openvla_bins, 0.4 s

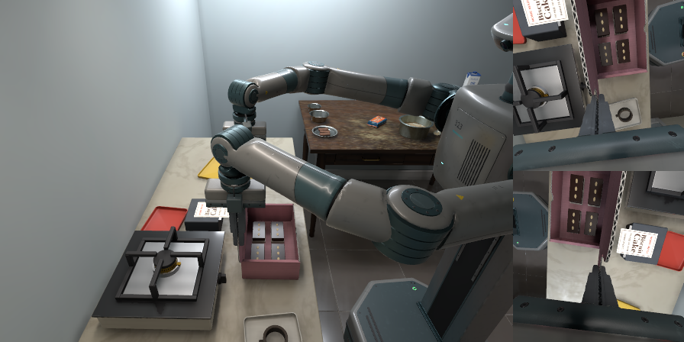R -33 -3 1003, 1 83 55, -100 -1 3, 2. L -43 166 746, 1 84 55, 100 1 -3, 2. Base. Camera 740, -1 -83 -55

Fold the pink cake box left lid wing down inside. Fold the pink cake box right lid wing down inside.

134 129 127 128 158 148 6 134 128 128 128 99 110 6 128 128 128
